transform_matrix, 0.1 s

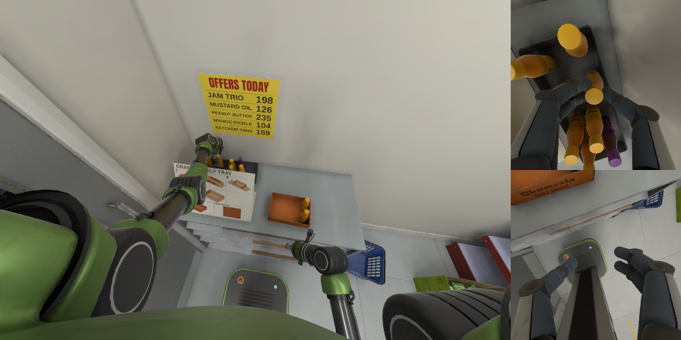R 264 -158 162, 15 -15 -98, -25 -96 11, 53, tips 0 -36 145, 12 34 147, -12 34 147. L 759 359 116, 12 12 -99, 94 -35 7, 16, tips 0 16 145, 12 -14 146, -12 -19 146. Base. Camera 105 12 948, 57 9 -82, 16 -99 0
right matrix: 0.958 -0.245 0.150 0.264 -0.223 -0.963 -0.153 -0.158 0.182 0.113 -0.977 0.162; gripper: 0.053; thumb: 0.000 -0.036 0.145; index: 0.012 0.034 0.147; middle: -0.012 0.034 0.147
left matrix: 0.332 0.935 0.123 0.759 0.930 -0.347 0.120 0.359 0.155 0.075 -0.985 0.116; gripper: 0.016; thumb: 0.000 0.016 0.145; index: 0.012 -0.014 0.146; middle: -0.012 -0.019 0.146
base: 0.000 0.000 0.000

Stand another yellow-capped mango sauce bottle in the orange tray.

right gripper: 0.054
left matrix: 0.332 0.935 0.124 0.759 0.930 -0.347 0.120 0.359 0.155 0.075 -0.985 0.128; gripper: 0.001; thumb: 0.000 0.008 0.141; index: 0.012 -0.007 0.144; middle: -0.012 -0.010 0.143
